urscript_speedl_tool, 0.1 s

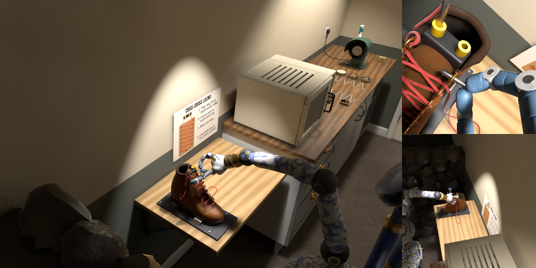R 43 1020 1276, -77 55 32, 38 -1 93, 61, tips 0 -98 135, 9 0 130, -8 -1 130. Base. Camera 2038, 3 54 84, 100 -5 0

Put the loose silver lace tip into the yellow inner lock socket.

speedl(in_tool([-0.005, -0.019, 0.003, 0.00, 0.00, 0.00]), a=5)
rq_move(173)
set_thumb([0.000, 0.000, 0.000])
set_index([0.000, 0.000, 0.000])
set_middle([0.000, 0.000, 0.000])
set_base([0.000, 0.000, 0.00])
